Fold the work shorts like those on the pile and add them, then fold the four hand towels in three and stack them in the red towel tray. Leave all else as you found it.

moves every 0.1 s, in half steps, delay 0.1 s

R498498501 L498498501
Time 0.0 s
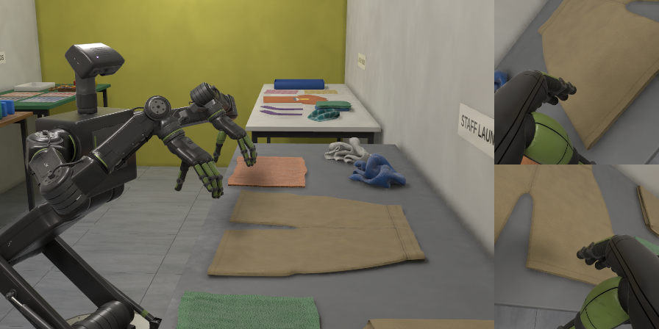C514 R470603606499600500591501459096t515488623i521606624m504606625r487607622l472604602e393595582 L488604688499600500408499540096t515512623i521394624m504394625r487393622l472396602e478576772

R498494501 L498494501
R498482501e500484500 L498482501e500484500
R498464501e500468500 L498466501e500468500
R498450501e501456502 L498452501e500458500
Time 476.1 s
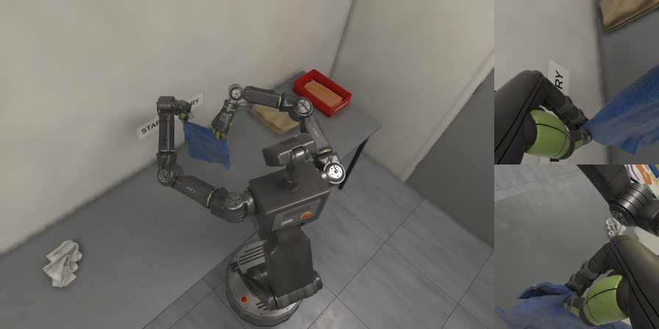C554 R490800508493600504451500413003t513534625i520550626m506553626r487548622l472549609e576765520 L444800532492600504456500410000t516464625i521449626m505449626r487453622l472451609e437798452

hold
hold
hold
hold
B501499499
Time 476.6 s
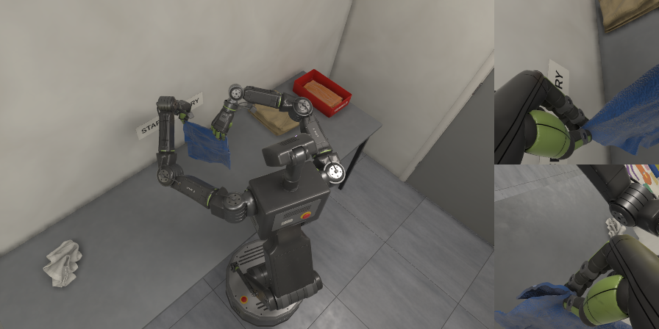C554 R490800508493600504451500413003t513534625i520550626m506553626r487548622l472549609e576765520 L444800532492600504456500410000t516464625i521449626m505449626r487453622l472451609e437798452

B504493498
Li498521490 B508484495
B513475492
B518466489
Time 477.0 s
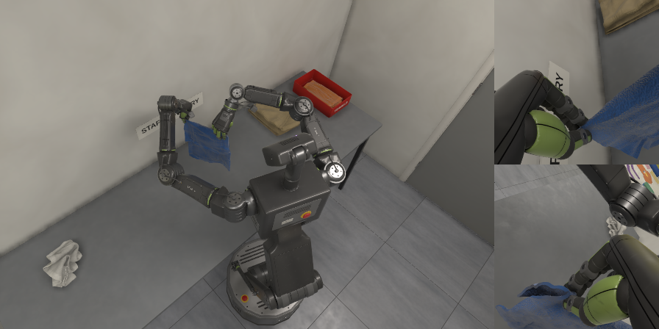C554 R493800511493600504450500414003t513534625i520550626m506553626r487548622l472549609e582765525 L447800536493600504456501410000t516464625i521449626m505449626r487453622l472451609e442798459

B522458487
B525451485
B528446483
B529443482
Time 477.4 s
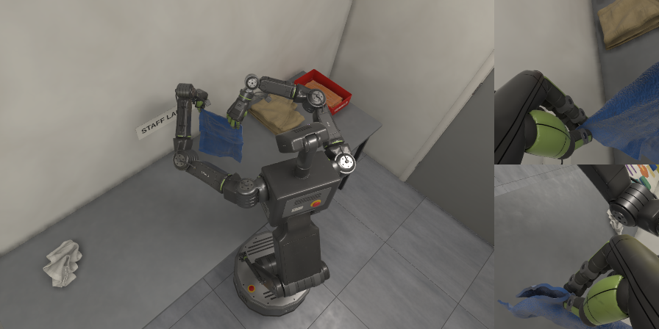C554 R512800532493600504446499416003t513534625i520550626m506553626r487548622l472549609e602765542 L467800559492600504452500412000t517464625i522449626m505449626r487453622l472451609e459798482

B530441482
B531441481
B530442482
B529444482
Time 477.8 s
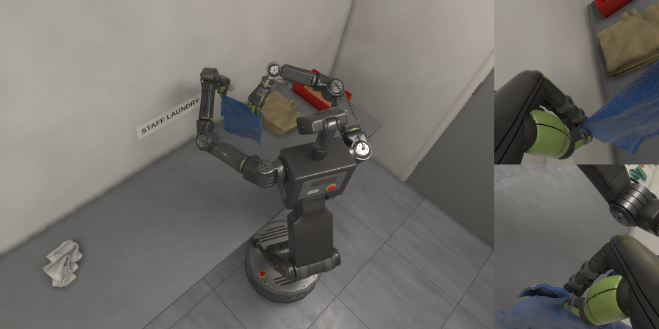C554 R538800556493600504441499419003t513534625i520550626m506553626r487548622l472549609e627765561 L494800585493600505447500415000t517464625i522449626m505449626r487453622l472451609e482798509

B527448484
B524453485
B520460487
B517467490
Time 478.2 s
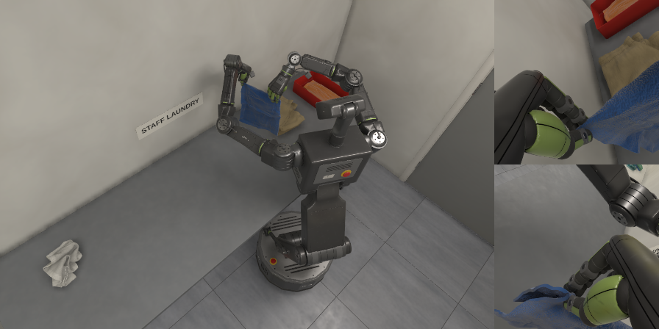C554 R558800574493600505438499422003t513534625i520550626m506553626r487548622l472549609e644765572 L516800605493600505443500418000t517464625i522449626m505449626r487453622l472451609e497798526

B513476493
B508485495
B503494497
B504495498
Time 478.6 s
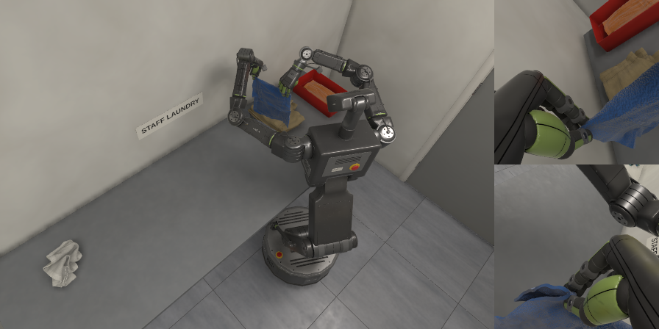C554 R571800584493600505436499423003t513534625i520550626m506553626r487548622l472549609e657765580 L530800616493600505441500419000t517464625i522449626m505449626r487453622l472451609e508798537

B509489497
B515481494
L517500512 B521472491
B527464488
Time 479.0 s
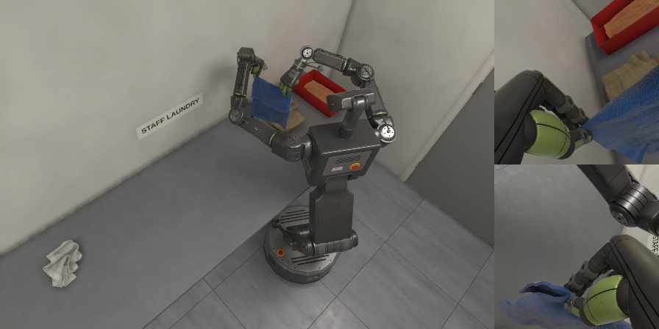C554 R575800588494600506435500424003t513534625i520550626m506553626r487548622l472549609e665765587 L534800621494600506440501420000t517464625i522449626m505449626r487453622l472451609e516798548

B532458486
B536454485
B538450484
B539449484
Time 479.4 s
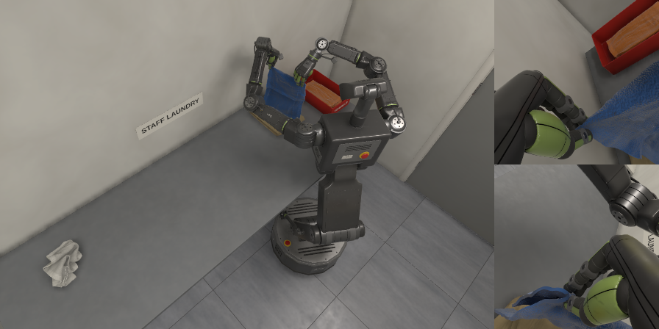C554 R597800610493600505432499427003t512534625i520550625m506553626r487548623l472549609e686765604 L558800645493600506437500423000t517464625i522449626m505449626r487453622l472451609e535798571

B540447483
B541447482
B539448482
R504498498 B537451484
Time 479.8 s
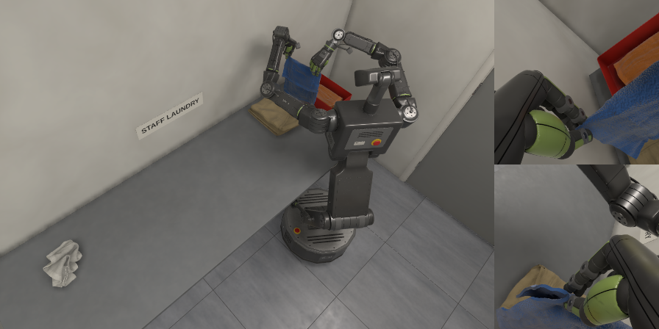C554 R622800632494600506428500431003t512534625i520550625m506553626r487549623l472549609e711765622 L585800669494600506433500426000t517464625i522449626m505449626r487453622l472451609e559798597

B534456486
B530461487
B525468489
B519475492
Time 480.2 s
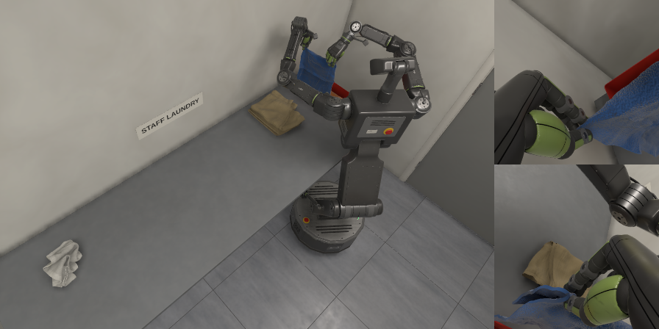C554 R645800651494600506425499434003t512534625i520550625m506553626r487549623l472549609e731765635 L609800689494600506430500429000t517464625i522449626m505449626r487453622l472451609e577798616

B513483494
B507491497
hold
hold
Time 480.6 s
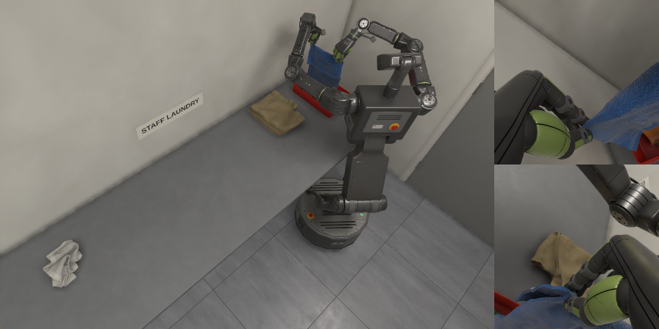C554 R653800656494600506424499435003t512534625i520550625m506553626r487549623l472549609e736765639 L617800695494600506428500430000t517464625i522449626m505449626r487453622l472451609e582798621

hold
hold
hold
hold
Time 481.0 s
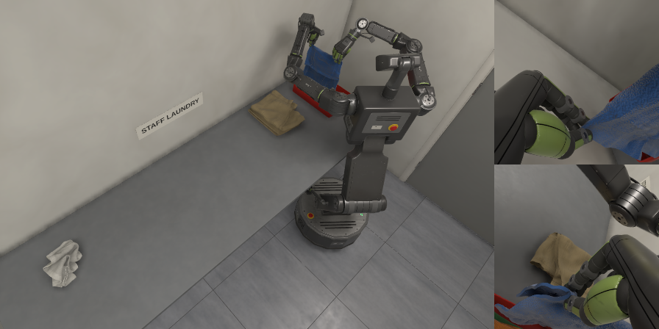C554 R651800655494600506424500435003t512534625i520550625m506553626r487549623l472549609e736765639 L616800694494600506429500430000t517464625i522448626m505449626r487453622l472451609e583798621

hold
hold
hold
hold
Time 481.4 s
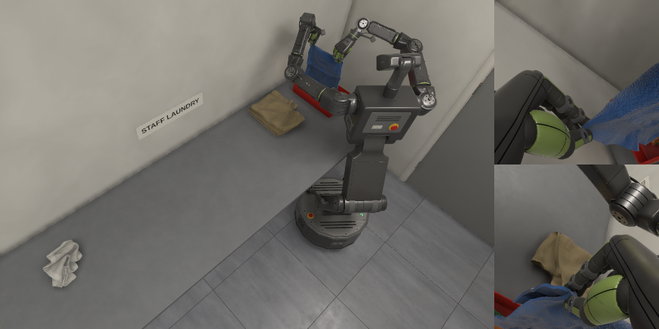C554 R652800656494600506424499435003t512534625i520550625m506553626r487549623l472549609e736765639 L616800695494600506428500430000t517464625i522448626m505449626r487453622l472451609e583798621

hold
hold
hold
hold
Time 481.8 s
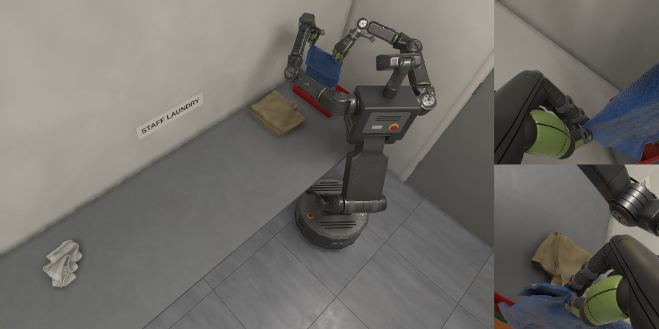C554 R651800656494600506424500435003t512534625i520550625m506553626r487549623l472549609e736765639 L616800695494600506429500430000t517464625i522448626m505449626r487453622l472451609e583798621

hold
hold
hold
hold
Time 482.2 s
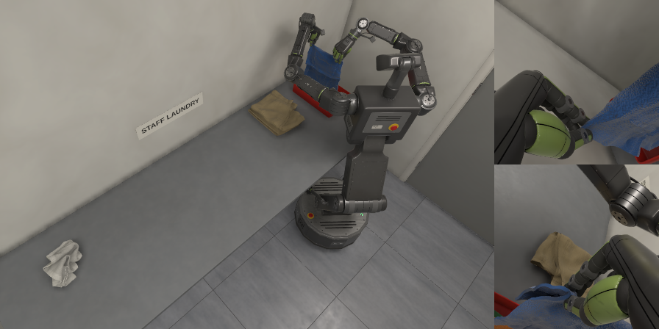C554 R651800656494600506424500435003t512534625i520550625m506553626r487549623l472549609e736765639 L616800695494600506428500430000t517464625i522448626m505449626r487453622l472451609e583798621

hold
hold
hold
hold
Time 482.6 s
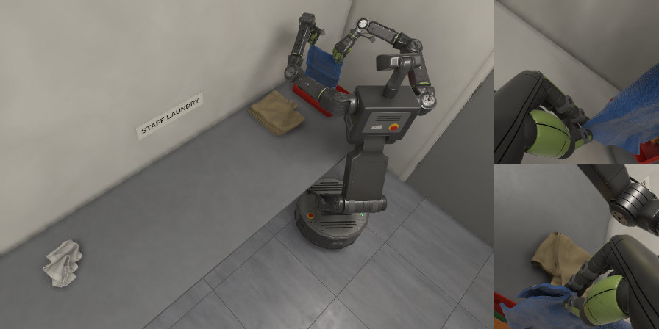C554 R651800656494600506424500435003t512534625i520550625m506553626r487549623l472549609e736765639 L616800695494600506429500430000t517464625i522448626m505449626r487453622l472451609e583798621

hold
hold
hold
hold
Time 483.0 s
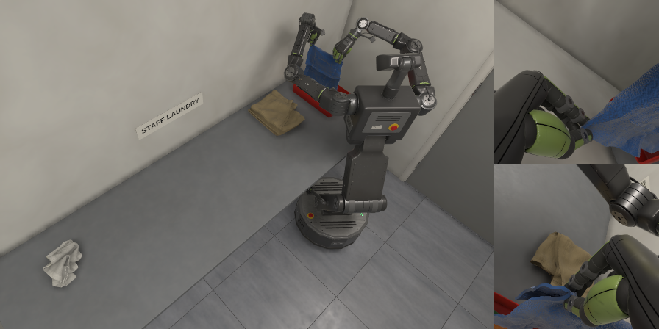C554 R651800656494600506424500435003t512534625i520550625m506553626r487549623l472549609e736765639 L616800695494600506429500430000t517464625i522448626m505449626r487453622l472451609e583798621

hold
hold
hold
hold
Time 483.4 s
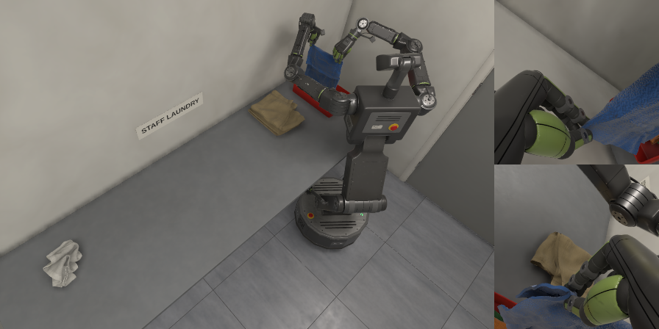C554 R651800656494600506424500435003t512534625i520550625m506553626r487549623l472549609e736765639 L616800695494600506428500430000t517464625i522448626m505449626r487453622l472451609e583798621

hold
hold
hold
hold
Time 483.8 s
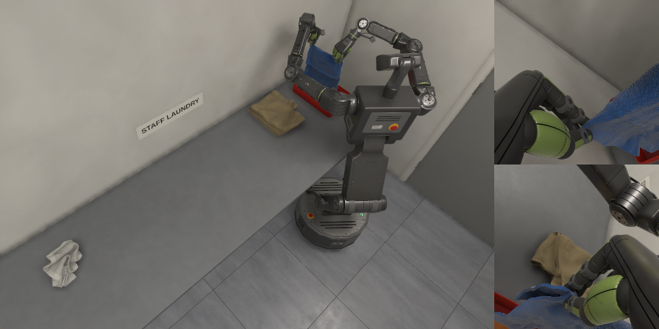C554 R651800656494600506424500435003t512534625i520550625m506553626r487549623l472549609e736765639 L616800695494600506428500430000t517464625i522448626m505449626r487453622l472451609e583798621

hold
hold
hold
hold
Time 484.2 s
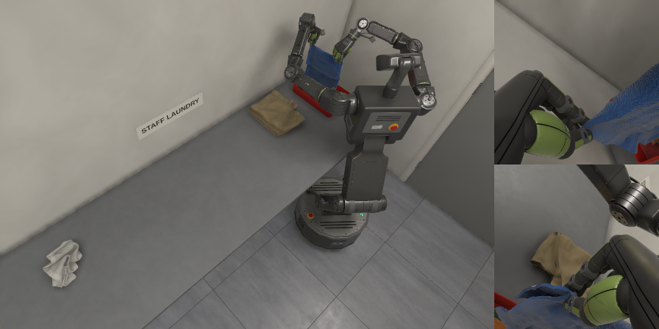C554 R651800656494600506424500435003t512534625i520550625m506553626r487549623l472549609e736765639 L616800695494600506428500430000t517464625i522448626m505449626r487453622l472451609e583798621

hold
hold
hold
hold
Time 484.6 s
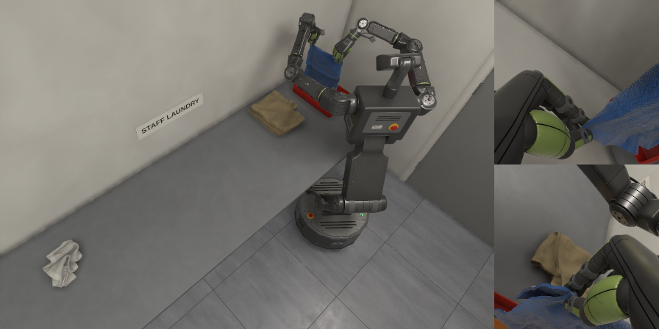C554 R651800656494600506424500435003t512534625i520550625m506553626r487549623l472549609e736765639 L616800695494600506428500430000t517464625i522448626m505449626r487453622l472451609e583798621

hold
hold
hold
hold
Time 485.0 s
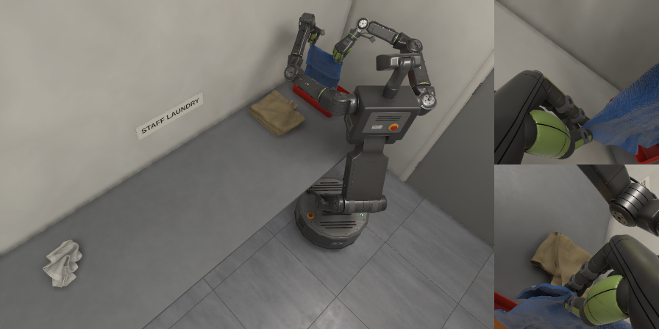C554 R651800656494600506424500435003t512534625i520550625m506553626r487549623l472549609e736765639 L616800695494600506428500430000t517464625i522448626m505449626r487453622l472451609e583798621

hold
hold
hold
hold
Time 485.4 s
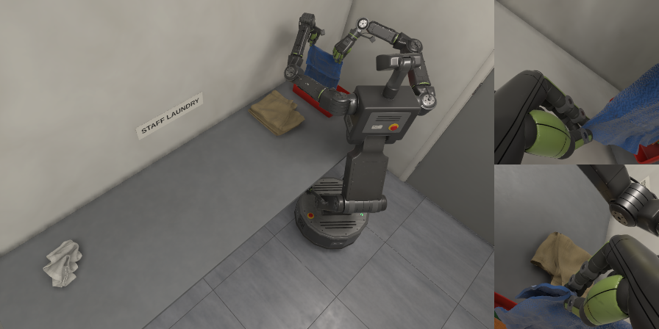C554 R651800656494600506424500435003t512534625i520550625m506553626r487549623l472549609e736765639 L616800695494600506428500430000t517464625i522448626m505449626r487453622l472451609e583798621

hold
hold
hold
hold
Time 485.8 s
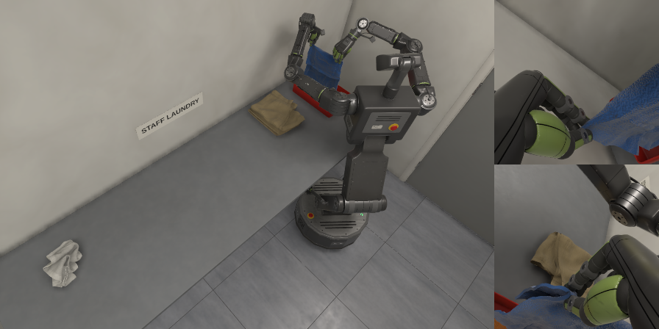C554 R651800656494600506424500435003t512534625i520550625m506553626r487549623l472549609e736765639 L616800695494600506429500430000t517464625i522448626m505449626r487453622l472451609e583798621

hold
hold
hold
hold
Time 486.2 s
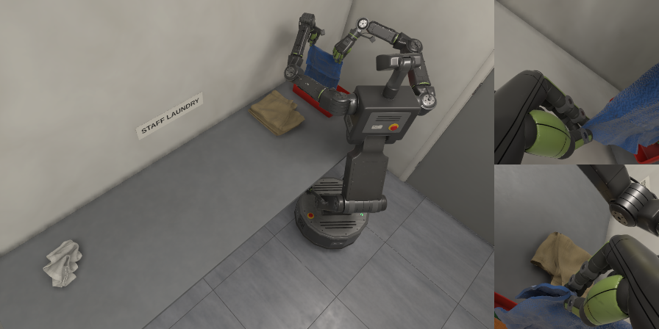C554 R651800656494600506424500435003t512534625i520550625m506553626r487549623l472549609e736765639 L616800695494600506428500430000t517464625i522448626m505449626r487453622l472451609e583798621

R510502497502502502500 L512502499502502502500
R516508496506504505500 L522508500506504505500
R523516492509504507500 L532514499507504507500
R525522490509506509500 L534520499509506509500
